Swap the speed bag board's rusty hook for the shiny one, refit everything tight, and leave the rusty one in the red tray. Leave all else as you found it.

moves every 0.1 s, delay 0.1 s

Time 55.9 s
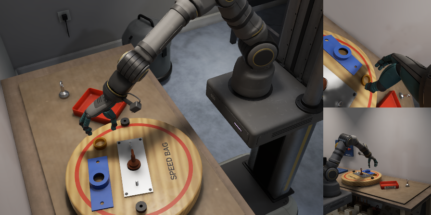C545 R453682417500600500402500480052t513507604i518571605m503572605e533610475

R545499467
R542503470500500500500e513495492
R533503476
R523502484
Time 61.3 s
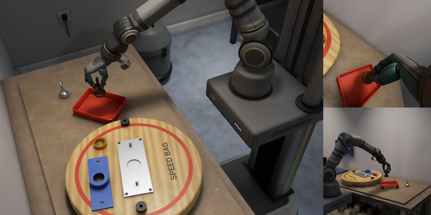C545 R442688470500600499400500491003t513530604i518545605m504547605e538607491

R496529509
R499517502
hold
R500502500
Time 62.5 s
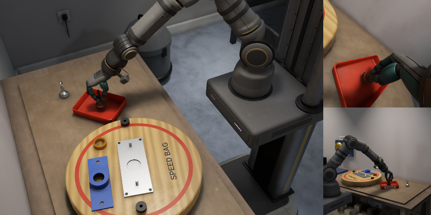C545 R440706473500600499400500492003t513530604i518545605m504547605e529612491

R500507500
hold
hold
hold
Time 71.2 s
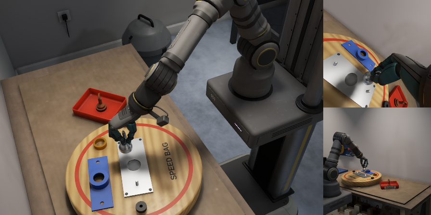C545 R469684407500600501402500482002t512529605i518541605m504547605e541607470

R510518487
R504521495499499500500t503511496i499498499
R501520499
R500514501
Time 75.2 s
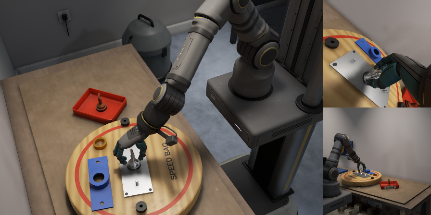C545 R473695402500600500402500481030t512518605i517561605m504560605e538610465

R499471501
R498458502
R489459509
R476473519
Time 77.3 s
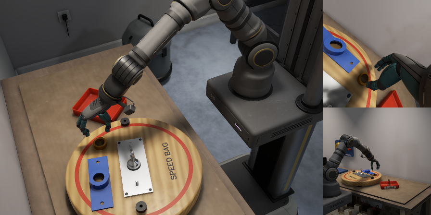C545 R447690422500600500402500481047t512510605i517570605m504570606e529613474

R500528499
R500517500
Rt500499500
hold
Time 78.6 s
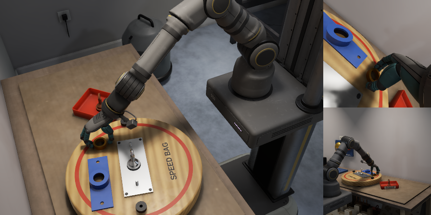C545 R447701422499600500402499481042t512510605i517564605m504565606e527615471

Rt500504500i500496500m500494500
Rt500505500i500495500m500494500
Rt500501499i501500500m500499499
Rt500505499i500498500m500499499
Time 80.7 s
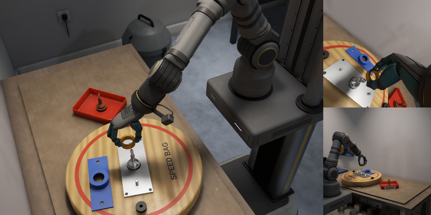C545 R471679403499600500402499481032t513514605i518558606m504559606e542606470

R501528499
R500530501
R499529501
R499524501
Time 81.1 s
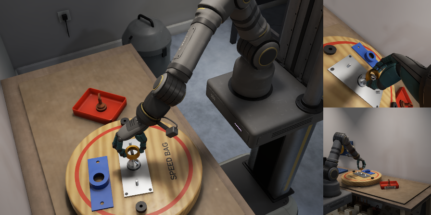C545 R473688402499600500402499481032t513514605i518558606m504559606e540608467

R499515501
R500506500
hold
R500500501
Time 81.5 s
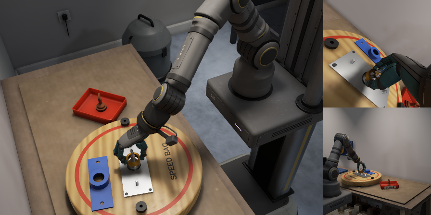C545 R473695402499600500402499481032t513514605i518558606m504559606e538609465

hold
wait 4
R499500501
R498501501500500499500
R498502501
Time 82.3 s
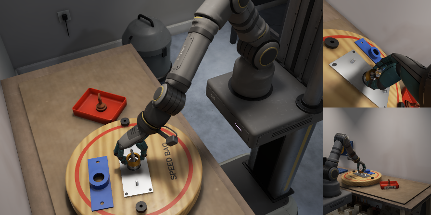C545 R473695402499600500402499481032t513514605i518558606m504559606e538609465

R498502501
R499504501
R499505500t499511498i499494498
R500507500
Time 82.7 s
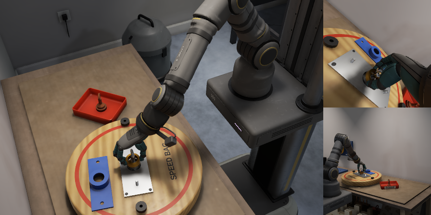C545 R472696402500600500402500481032t513514605i518558606m504559606e537610465

R500507500
hold
hold
hold
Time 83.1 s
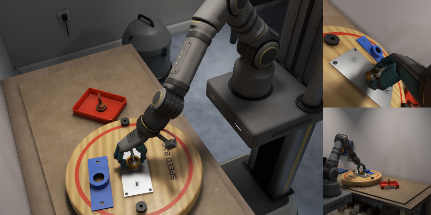C545 R473699402500600500402500481032t512514605i518558605m504559606e537611464

R499501501t501508499i500496499m500497499
Rt500503500i500499500m500499500
R499500501t500499500i500501500m500501500
Rt500499500i500501500m500501500
Rt500498500i500502500m500502500
Rt500498500i500503500m500503500
Rt500495500i500507500m500507500
Rt501491499i500512500m500513499
Rt501487499i500516500m500516499
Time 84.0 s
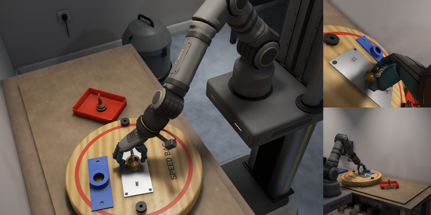C545 R472699402500600500402500481041t512510605i518563605m503563606e536611464

Rt501490500i500514500m500513499
Rt500495500
Rm500503500
hold
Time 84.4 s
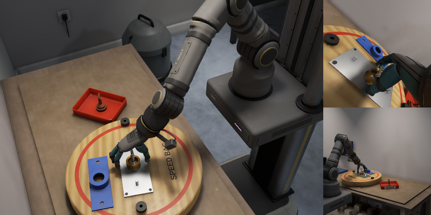C545 R472699402500600500402500481069t513498604i518580605m503579605e536611464

hold
R500497500
R500487500
R500474501
R499458501
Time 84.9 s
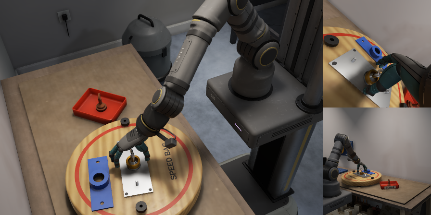C545 R472696402500600500402500481070t512498604i518580605m503580605e537610465

R496449499
R482459490
R466477481
R454497474
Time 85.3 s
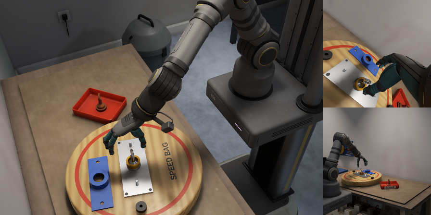C545 R469681400500600500402500481070t512498604i518580605m503580605e540608468

R452508473500501500500
R460511478
R471509484
R484505492
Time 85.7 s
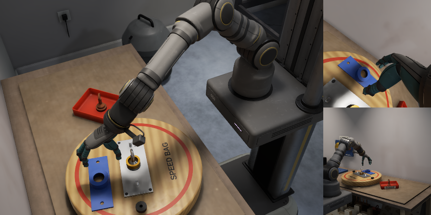C545 R454683391501600501402501482070t512498604i518580605m503580605e528619460

R492502497
hold
hold
hold
R500509500e497502502
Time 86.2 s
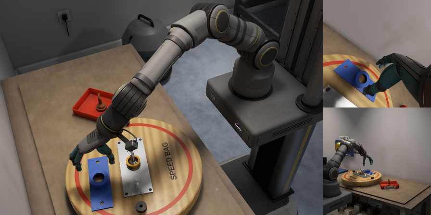C545 R451684390500600500402500482070t512498604i518580605m503580605e525623457

R500519500500499500500e495505501
R500530500
R500534499499498500500
R501532499
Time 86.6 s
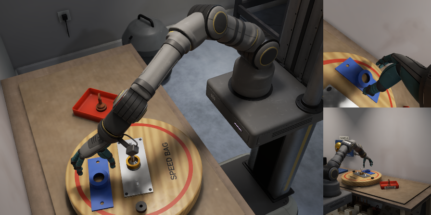C545 R451691389500600500402500481070t512498604i518580605m503580605e523625457

R500526500
R500516500
hold
hold
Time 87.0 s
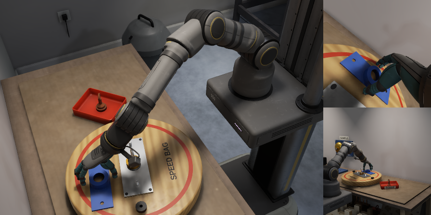C545 R451700389500600500402500480070t512498604i518580605m503580605e522627456

hold
Rt500504500i500497500m500497500
Rt500506500i500495500m500495500
Rt500506500i500495500m500495500
Rt500506500i500495500m500495500
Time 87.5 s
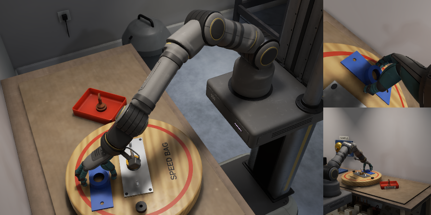C545 R451700389500600500402500480062t512502604i518577605m503577605e522627456

Rt500506500i500495500m500495500
Rt500506500i500495500m500495500
Rt500505500i500495500m500495500
R500500501t500505500i500495500m500495500
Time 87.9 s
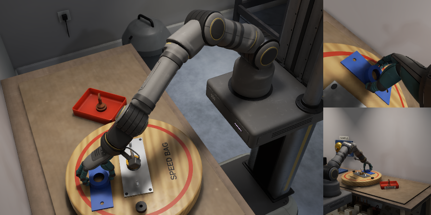C545 R451700389500600500402500480050t513509604i518571605m503571605e522627456

Rt500499500i500495500m500495500
Rt500501500i500499500m500499500
Rt500506500i500497500m500499500
Rt501513499i500494499m500498499
R500498501t501516498i500492499m500496499
R500488501t501514498
R500475501t500515498i499491499m500494499
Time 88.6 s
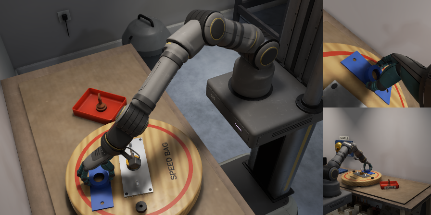C545 R451700389500600500402500480045t513511604i518568605m503569605e522627456

R499458500
R502446502
R512445508500500501500
R525453516
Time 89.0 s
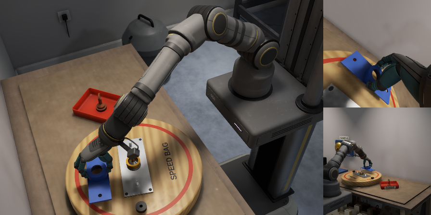C545 R451689389500600499402500480044t512511604i518567605m503568605e524624457

R539469524
R547482529500501500500
R545495529
R538503524
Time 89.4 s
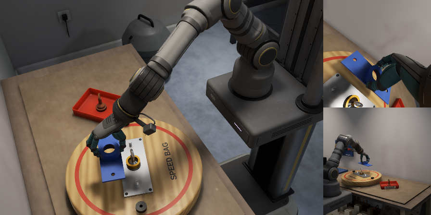C545 R463676396499600499402499480044t512511604i518567605m503568605e535611465

R524513516500501499500e514490511
R512521508
R504528503
R501530501
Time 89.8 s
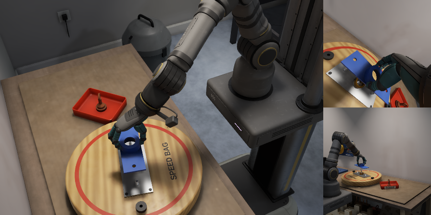C545 R473680402499600499402499481044t512511604i518567605m503568605e542606470

R500529500
R500524501
R500515501
R500506501
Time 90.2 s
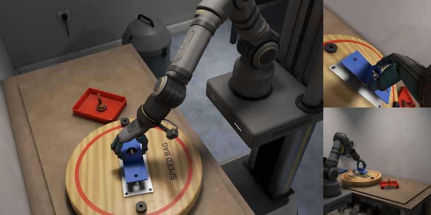C545 R473691402500600499402500481044t512511604i518567605m503568605e539608467

hold
hold
hold
hold
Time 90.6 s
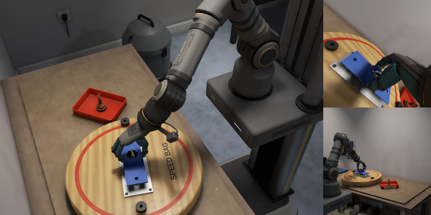C545 R473693402500600499402500481044t512511604i518567605m503568605e539608467

hold
hold
hold
R500499501501501500500
R500500500
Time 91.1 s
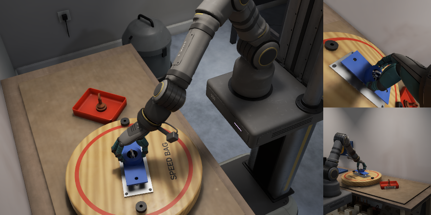C545 R473692402500600499402500481044t512511604i518567605m503568605e539608467

R500500500
R500501500
R500502501
R500504501
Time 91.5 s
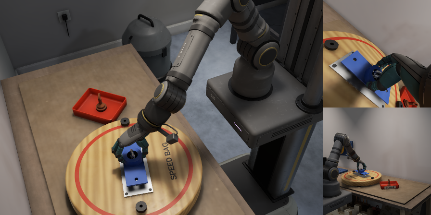C545 R473693402500600500402500482044t512511604i518567605m503568605e538609466

R500503501
hold
hold
hold
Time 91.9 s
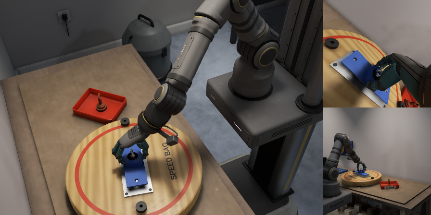C545 R473695402500600500402500482044t512511604i518567605m503568605e538609466

R499502501
R499505501
R500507501
R500506501
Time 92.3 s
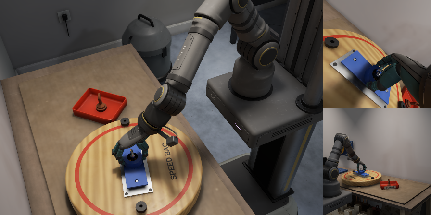C545 R473696402500600500402500482044t512511604i518567605m503568605e537610465

R500504501
R500502501
hold
hold
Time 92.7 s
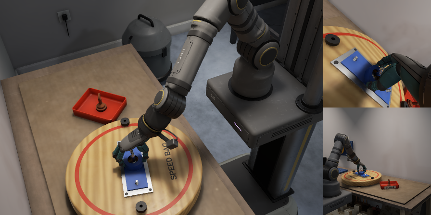C545 R473698402500600500402500482044t512511604i518567605m503568605e537610465

hold
R499500501t500507500i500495500m500497500
Rt500499500i500500501m500499500
Ri500501500m500501500
Rt500499500i500502500m500502500
R500499500t500499500i500502500m500503500
Rt500498500i500503500m500503500
Rt500492500i500508500m500508500
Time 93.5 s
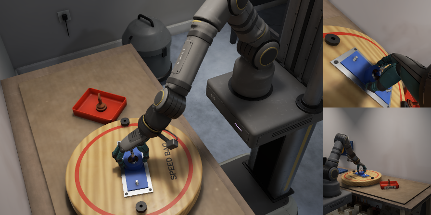C545 R473698402500600500402500482050t512508604i518570606m503571605e537610465

R500500501t500491500i500509500m500508500
hold
hold
hold
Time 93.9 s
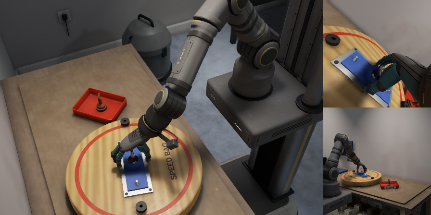C545 R473698402500600500402500482067t512499605i518579606m503579605e537610465

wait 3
R499493500
R499483500
R499469500
R500456501
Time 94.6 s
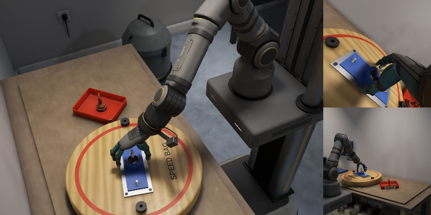C545 R473695402500600500402500482068t512499604i518579606m503579605e537610465

R501453496500498499500
R502459489500493499500
R503473480500488499500
R505486473500483500500
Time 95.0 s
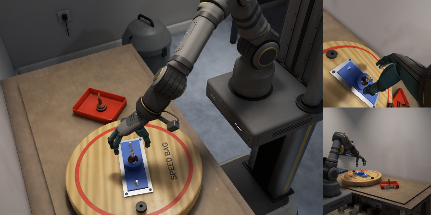C545 R474680400500600500403500477068t512499604i518579606m503579605e541607469

R506497469500480500500
R506502467500479500500
R506504466500479500500
R506504465499479500500
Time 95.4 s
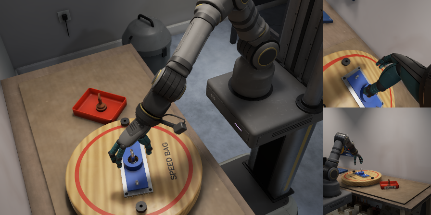C545 R476678389500600501411501455068t512499604i518579606m503579605e538609467

R506504465499478500500
R506504466499478500500e478519492
R506507468499479500500
R505512472499482500500
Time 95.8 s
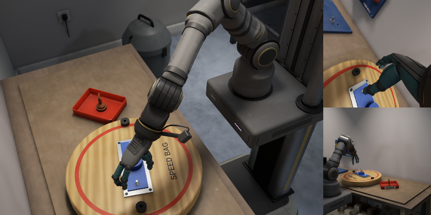C545 R478680376500600501426500433068t512499604i518579606m503579605e532614464

R504516479499487500500
R502519488500492500500
R501517496
hold
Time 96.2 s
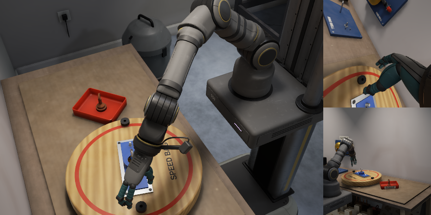C545 R480686369500600501437500423068t512499604i518579606m503579605e526620461

hold
hold
hold
R500508501t501505500i500496500m501494500
R500516501t501511500i500490500m501489500
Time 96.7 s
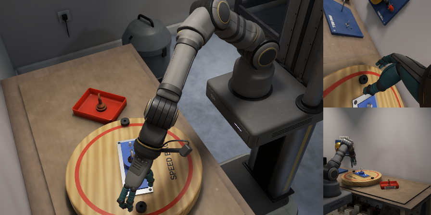C545 R480688369500600500437500422067t512499604i518579606m503579605e526621460

R500526501t500512500i500490500m500489500
R500529501499501500500t500504500i500492500m500495500
R500527501t500504500m500497500
R500522501t500502500i500499500
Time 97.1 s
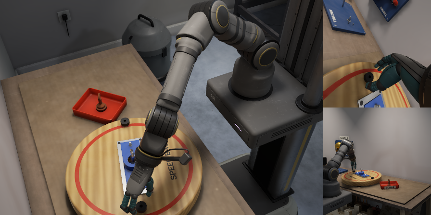C545 R480697369500600500437500423047t513509605i518568606m503568605e525623458

R500513501t500507499i500497499m500497499
Rt500499500i500499500m500499500
R500501501t500501500
Rt500499500i500501500
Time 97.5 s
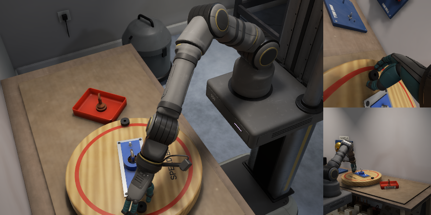C545 R480701369500600500436500423041t513512604i518566605m504566605e525624457

hold
Rt500502500i500497500m500497500
Rt500505500i500495500m500495500
Ri500495500m500495500
Rt500504500i500495500m500495500
Rt500504500i500495500m500495500
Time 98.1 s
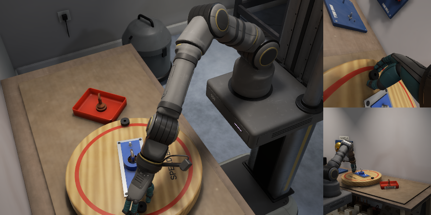C545 R480701369500600500436500423034t513516604i518562605m504562605e525624457

Rt500504500i500495500m500495500
Rt500504500i500495500m500495500
Rt500504500i500495500m500495500
Rt500499500i500494500m500495500
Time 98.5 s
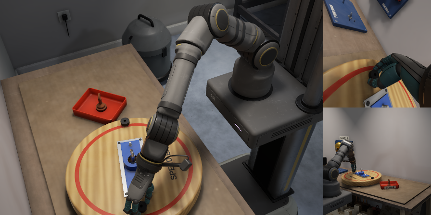C545 R480701369500600500436500423024t513519604i518557606m504557605e525624457

Rt500502499i500498499m500499499
Rt500508499i500497499m500499499
Rt501511498i500497499
R500497501500499500500i500496499
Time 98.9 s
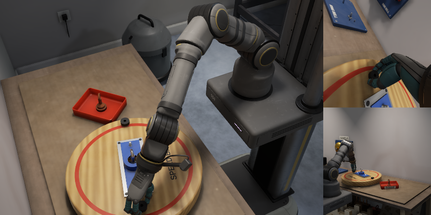C545 R480701369500600500436500423023t513519604i518554605m504555605e525624457

R500488501500496500500i500494498m500496499
R499477502500491500500
R497472509500486500500
R495473518500481500500
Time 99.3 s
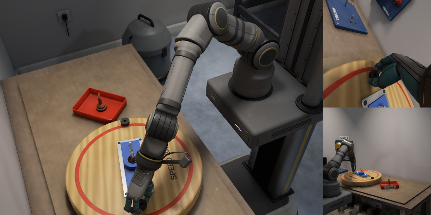C545 R480698369500600500440500420021t513521604i518554605m503555605e524623459

R493482530500479500500
R492490537500478500500e479508544
R493497535500480499500
R494501529499484499500
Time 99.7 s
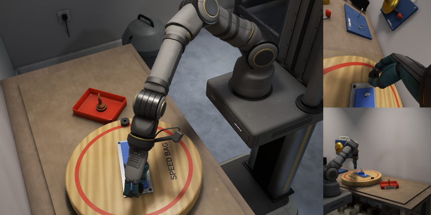C545 R478691378500600500461500408021t513521604i518554605m503555605e519624471

R496506519499490500500
R498510511500495500500
R499509504
hold
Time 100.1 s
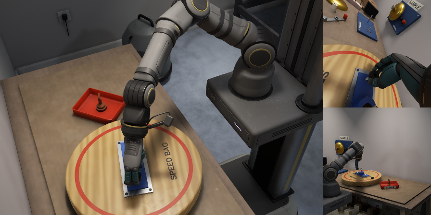C545 R477693385500600499475499403021t513521604i518554605m503555605e514627480

hold
R500500501
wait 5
R500500500
R500501500
R500502500
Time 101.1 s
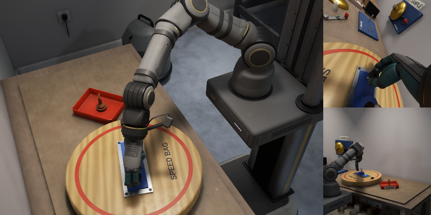C545 R477694386500600500475500403021t513521604i518554605m503555605e514628480

R500503501
R500504501
R500505501
hold
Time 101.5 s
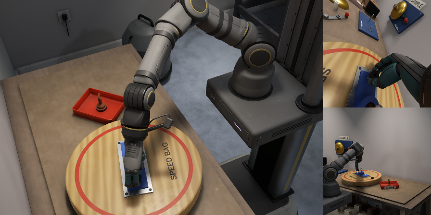C545 R477695386500600500475500403021t513521604i518554605m503555605e514628480

hold
hold
hold
R499501500
R499503500
